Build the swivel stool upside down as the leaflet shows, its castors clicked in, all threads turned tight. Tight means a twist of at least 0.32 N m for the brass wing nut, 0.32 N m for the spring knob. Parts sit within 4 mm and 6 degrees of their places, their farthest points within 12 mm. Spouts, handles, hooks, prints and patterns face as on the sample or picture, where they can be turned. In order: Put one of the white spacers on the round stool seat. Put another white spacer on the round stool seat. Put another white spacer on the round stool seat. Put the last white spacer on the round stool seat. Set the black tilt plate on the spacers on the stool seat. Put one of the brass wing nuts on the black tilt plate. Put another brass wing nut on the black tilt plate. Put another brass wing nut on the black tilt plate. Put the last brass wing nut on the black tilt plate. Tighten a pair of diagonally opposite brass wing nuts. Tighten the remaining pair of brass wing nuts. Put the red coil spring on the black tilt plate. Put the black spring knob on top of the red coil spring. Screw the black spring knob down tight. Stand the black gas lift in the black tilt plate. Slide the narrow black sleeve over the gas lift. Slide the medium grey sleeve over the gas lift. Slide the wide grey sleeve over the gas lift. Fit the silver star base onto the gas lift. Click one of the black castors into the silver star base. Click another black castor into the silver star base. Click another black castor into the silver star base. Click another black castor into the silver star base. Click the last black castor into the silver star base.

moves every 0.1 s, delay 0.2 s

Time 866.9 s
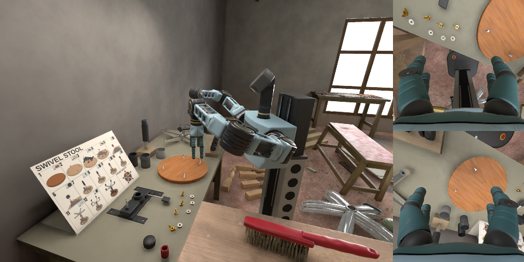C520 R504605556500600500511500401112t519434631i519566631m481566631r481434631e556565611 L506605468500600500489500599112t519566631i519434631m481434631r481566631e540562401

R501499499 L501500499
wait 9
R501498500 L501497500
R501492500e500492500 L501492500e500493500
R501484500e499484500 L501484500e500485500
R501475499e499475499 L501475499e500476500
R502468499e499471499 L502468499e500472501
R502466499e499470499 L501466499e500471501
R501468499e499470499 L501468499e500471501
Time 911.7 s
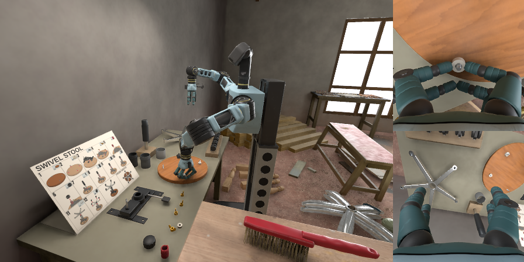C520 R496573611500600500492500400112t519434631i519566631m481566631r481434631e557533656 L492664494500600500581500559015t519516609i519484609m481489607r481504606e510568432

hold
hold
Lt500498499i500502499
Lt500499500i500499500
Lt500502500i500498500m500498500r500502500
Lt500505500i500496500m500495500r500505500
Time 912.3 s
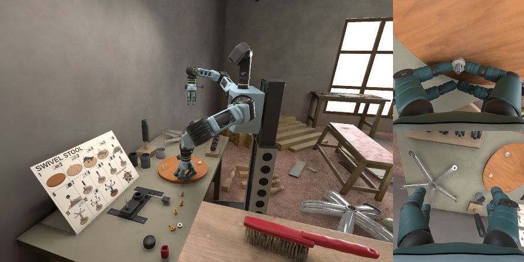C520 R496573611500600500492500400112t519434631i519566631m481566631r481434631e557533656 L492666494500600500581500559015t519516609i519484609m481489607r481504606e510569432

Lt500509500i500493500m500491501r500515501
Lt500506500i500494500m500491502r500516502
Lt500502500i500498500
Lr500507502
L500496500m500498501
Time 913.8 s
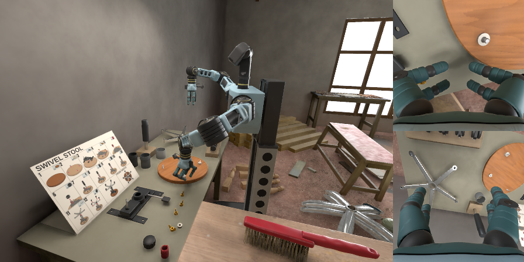C520 R496573611500600500492500400112t519434631i519566631m481566631r481434631e557533656 L492655478500600501558500581030t519523609i519477609m481477609r481523609e523563418

L504505418499453499500
L504508418499453500500
L504510418499454500500
L504512421499455500500
L504513428499459500500
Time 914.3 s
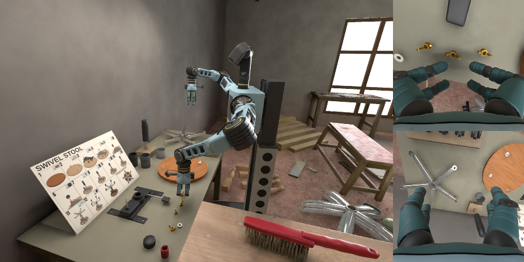C520 R496573611500600500492500400112t519434631i519566631m481566631r481434631e557533656 L492657446500600501498499600031t519524609i519477609m481477609r481523609e545561408

L504513441499466500500
L503510457499475500500
L502508473499484500500
L502507487
L503507496
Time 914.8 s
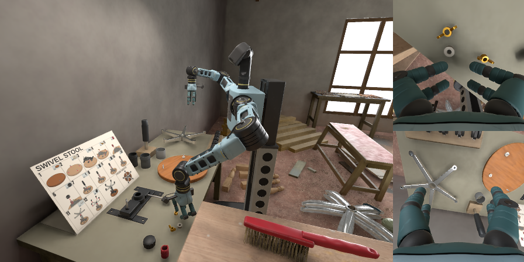C520 R496573611500600500492500400112t519434631i519566631m481566631r481434631e557533656 L493662419501600501447499585031t519524609i519477609m481476609r481523609e553560407

L503506501
L503505502
hold
hold
hold
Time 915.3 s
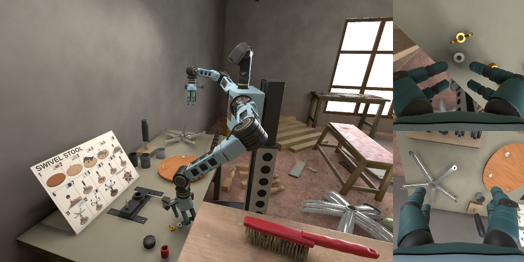C520 R496573611500600500492500400112t519434631i519566631m481566631r481434631e557533656 L494665416500600501441500581031t519524609i519477609m481476609r481523609e552560407

hold
L500503500
L500507500
L500512500
L501515501
L501515501
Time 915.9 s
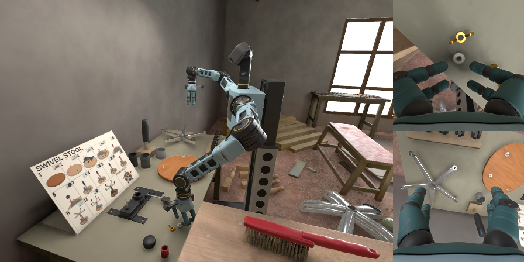C520 R496573611500600500492500400112t519434631i519566631m481566631r481434631e557533655 L494666416501600500441500581031t519524609i519477609m481476609r481523609e551561407

L501513501499500501500t500495500i500505500m500505500r500495500
L501511500
L501509500t500495500i500505500m500505500r500495500
Lt500495500i500505500m500505500r500495500
Lt500495500i500505500m500505500r500495500
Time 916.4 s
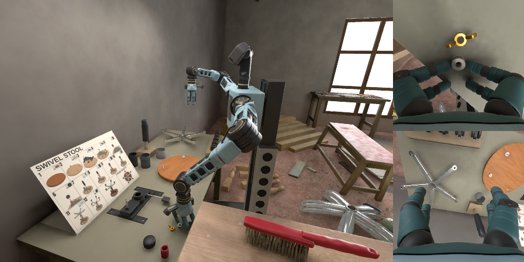C520 R496573611500600500492500400112t519434631i519566631m481566631r481434631e557533656 L494672416500600500441500581023t519519609i519480609m481480609r481519609e547562408

Lt500495500i500505500m500505500r500495500
Lt500501500i500499500m500505500r500495500
Li500499500m500505500r500495500
Lm500505500r500495500
L501499500m500504500r500496500
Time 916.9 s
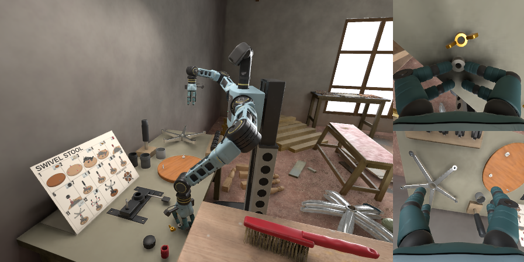C520 R496573611500600500492500400112t519434631i519566631m481566631r481434631e557533655 L494673416500600499441500581017t519516609i519483609m481487609r481512609e547563408

L501493500m500504501r500496501
L499487504m500504501r500496501
L497481509m500501500r500500501
L494478520t500498499i500503498m500501498r500499498
L490476532t500496498i500506497m500504496r500496496
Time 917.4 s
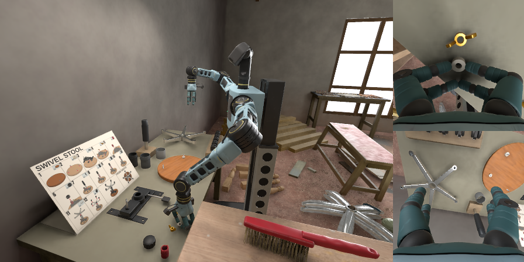C520 R496573611500600500492500400112t519434631i519566631m481566631r481434631e557533655 L494671416500600500441500581019t519517609i519482609m481493610r481507610e548562408

L485475545
L480474557
L477474566
L476475572
L476477574e458503514
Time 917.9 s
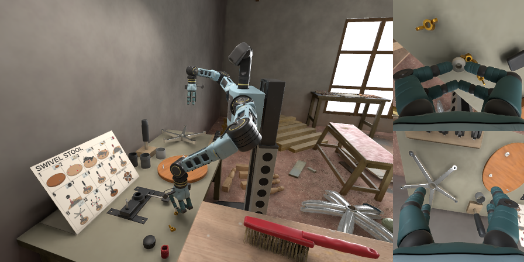C520 R496573611500600500492500400112t519434631i519566631m481566631r481434631e557533655 L489661432500600500441500581016t519516608i519484608m481494608r481506608e547561408

L475480575e451504520
L475482576e447502525
L474484576
L474485577
L475487577
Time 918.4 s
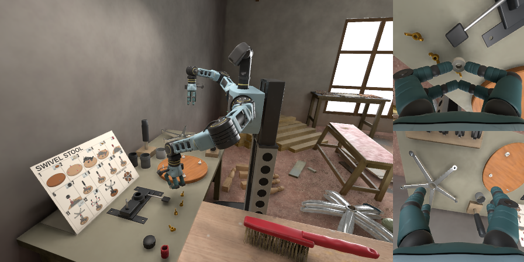C520 R496573611500600500492500400112t519434631i519566631m481566631r481434631e557533655 L479653461500600499441501581016t519516608i519484608m481494608r481506608e531563414

L475490578
L475493578
L475496578
L474498578
L476500574
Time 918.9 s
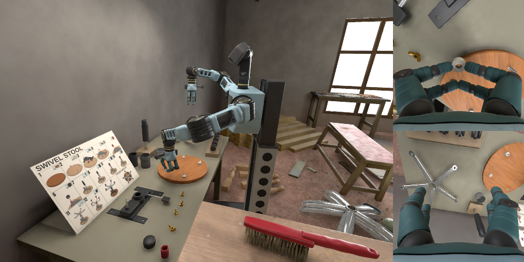C520 R496573611500600500492500400112t519434631i519566631m481566631r481434631e557533655 L468649492500600499441501581015t519516608i519484608m481494608r481506608e510565431

L478503568
L482504556
L487505541
L492505526
L497506514
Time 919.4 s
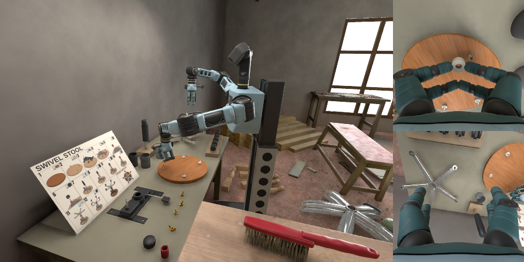C520 R496573612500600500492500400112t519434631i519566631m481566631r481434631e557533656 L460650520501600499441501581015t519516608i519484608m481494608r481506608e498570456

L500507506
L502506502
L502505500
hold
hold
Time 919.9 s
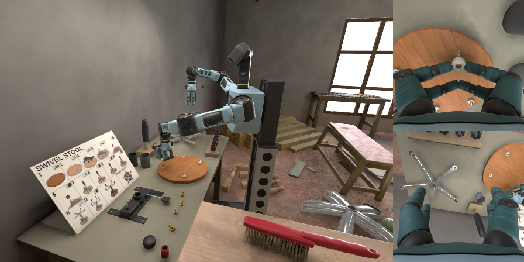C520 R496573611500600500492500400112t519434631i519566631m481566631r481434631e557533656 L459652525500600500441500581015t519516608i519484608m481494608r481506608e496572463

L501500499
L501500499
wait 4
L501499498
hold
hold
hold
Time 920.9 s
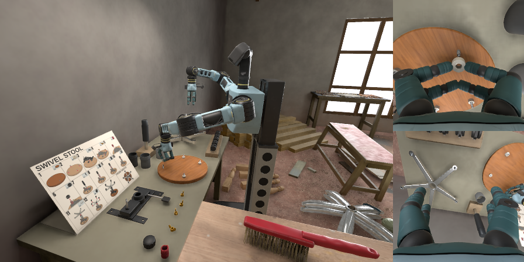C520 R496573612500600500492500400112t519434631i519566631m481566631r481434631e557533656 L459653525500600500441500581015t519516608i519484608m481494608r481506608e497572463

hold
L500505499
L500510498
L499515498
L499517498
L500516498e500504507
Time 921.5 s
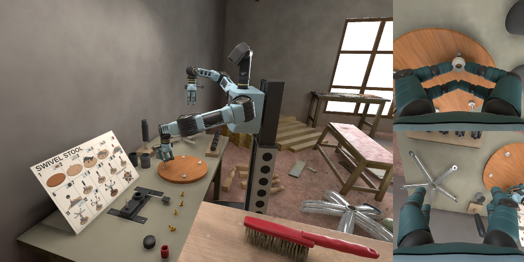C520 R496573612500600500492500400112t519434631i519566631m481566631r481434631e557533656 L458655525500600500441500581015t519516608i519484608m481494608r481506608e497573463

L500514498e500504506
L500514499
L501515499
L501516499
L501515499
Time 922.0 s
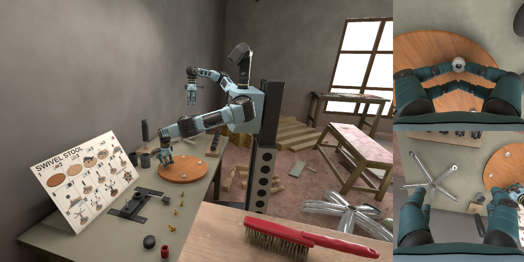C520 R496573612500600500492500400112t519434631i519566631m481566631r481434631e557533656 L458661524500600500441500581015t519516608i519484608m481494608r481506608e497575466

hold
L501505499
hold
hold
hold
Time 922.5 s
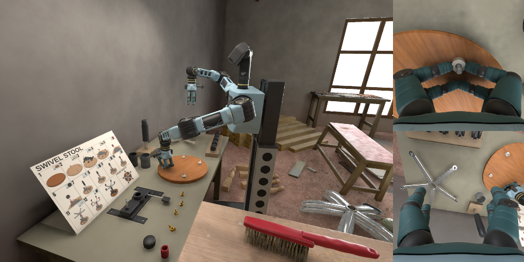C520 R496573612500600500492500400112t519434631i519566631m481566631r481434631e557533656 L458666524500600500441500581015t519516608i519484608m481494608r481506608e498578467

Li500503499m500503499
Lt500499500i500501500m500501500r500499500
Lt500501500i500499500m500499500r500501500
Lt500503500i500497500m500497500r500503500
Lt500505500i500495500m500495500r500505500
Lt500509500i500492500m500486500r500515500
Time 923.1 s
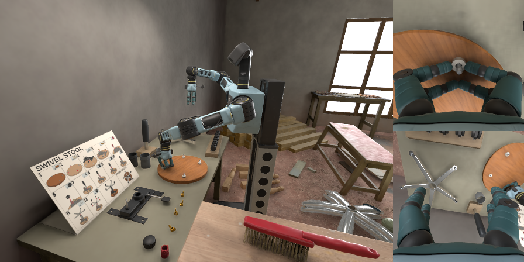C520 R496573612500600500492500400112t519434631i519566631m481566631r481434631e557533656 L458666524500600500441500581018t519517609i519483609m481493609r481507609e498578467

Lt500505500i500495500
Lt500501500i500498500m500490500
L501498500r500505500
L501493500i500501500
L500485499t500501500i500499500m500498500r500502500
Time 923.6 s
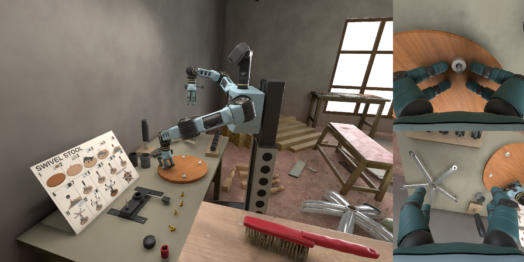C520 R496573612500600500492500400112t519434631i519566631m481566631r481434631e557533656 L458666524500600500441500581031t519523609i519477609m481479609r481521609e498578467

L499476494500498500500i500499500
L497469487500496500500t500503501i500497501m500497501r500503501
L493468470500492500500i500498501
L488470453500488500500t500503503i500497503m500496503r500504503
L484473437500485499500
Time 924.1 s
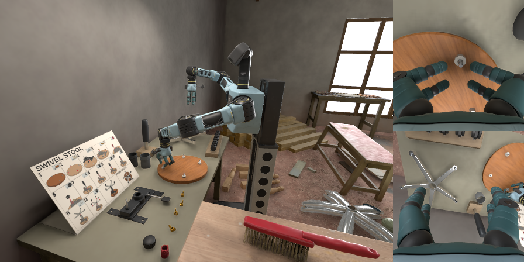C520 R496573612500600500492500400112t519434631i519566631m481566631r481434631e557533656 L457658522499600500439500579033t519525609i519475609m481476609r481524609e497575464

L481474428500483499500t500503503i500497503m500497503r500503503
L480476424500482499500t500504504i500495504m500495504r500505504
L480477422500482500500t500506505i500493506m500493506r500507506
L479479421500481500500t500508506i500492506m500492506r500508506
L479481421500481500500t500507506i500492507m500492507r500508507
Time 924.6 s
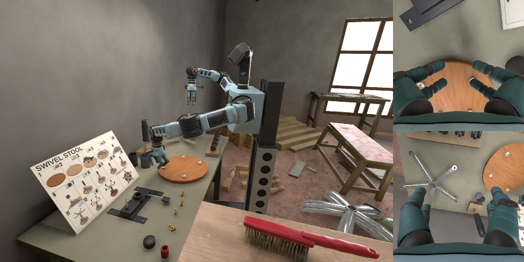C520 R496573611500600500492500400112t519434631i519566631m481566631r481434631e557533656 L450648497500600500424500565043t519530614i519470614m481471614r481530614e500568447

L479484420500481500500t500507508i500493508m500493508r500507508
L479487421500482500500i500494508m500494508r500506508
L480491425499483500500t500505509i500495509m500495509r500505509
L483496433499485500500t500504507i500496507m500496507r500504507
L487500448499488500500
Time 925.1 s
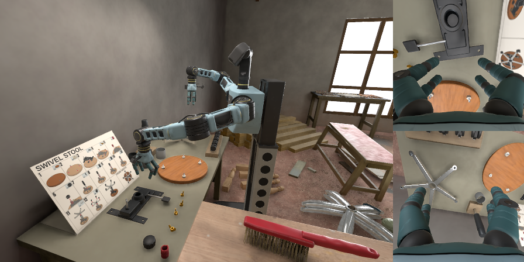C520 R496573611500600500492500400112t519434631i519566631m481566631r481434631e557533656 L441641466500600501410500543066t519541625i519459625m481459625r481541625e507565435

L491503464499491501500
L495504480
L498504491
hold
L501501500500500500500
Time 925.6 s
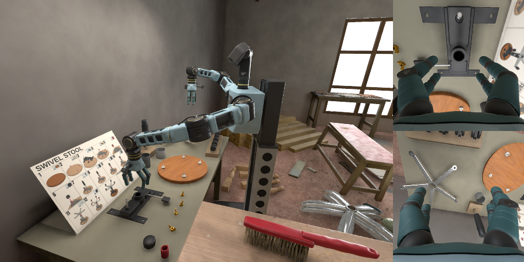C520 R496573611500600500492500400112t519434631i519566631m481566631r481434631e557533656 L436641449500600500405500530072t519544631i519456631m481456631r481544631e508566433

hold
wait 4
L502499501
hold
hold
hold
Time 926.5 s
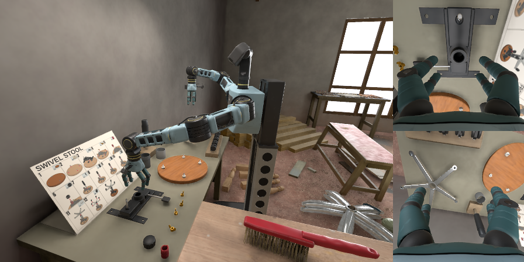C520 R496573611500600500492500400112t519434631i519566631m481566631r481434631e557533656 L436642449500600500405500530072t519544631i519456631m481456631r481544631e508566434

hold
Lt500503501i500497501m500496501r500503501
Lt500510502i500490502m500489502r500510502
Lt500517501i500483501m500483501r500517501
Lt500517499i500482499m500483499r500518499
Lm500488499
Lt500505499
hold
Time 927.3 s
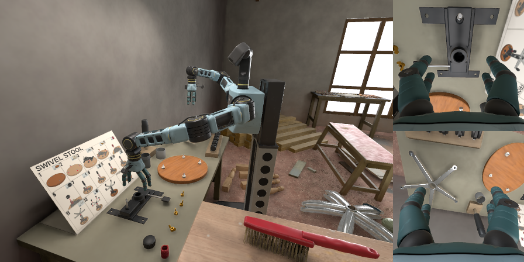C520 R496573611500600500492500400112t519434631i519566631m481566631r481434631e557533656 L436642449500600500405500530104t519561632i519441632m481441632r481559632e508566433

Lt500501500
L501500500t500498500i500501500m500502500r500499500
L501502500t500493502i500511503m500510503r500489503
L501504501t500496500i500505500m500504500r500495500
L501505501t500497499i500503499m500503499r500496499
L501506500t500498499i500501499r500498499
